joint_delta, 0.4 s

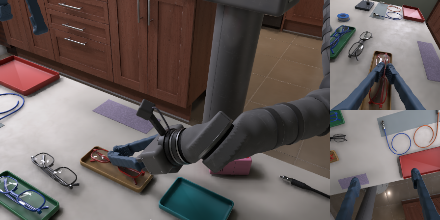R joints 85 48 -72 91 136 -133 91, 565 -303 240, 0 0 -100, 0 -100 0, 124. L joints 41 24 -42 73 -109 76 -88, 610 27 37, 9 -84 -54, -99 -11 0, 3. Camera 951 382 499, -67 -47 -58, -59 81 3

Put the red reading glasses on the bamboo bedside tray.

L503499499497502503495513
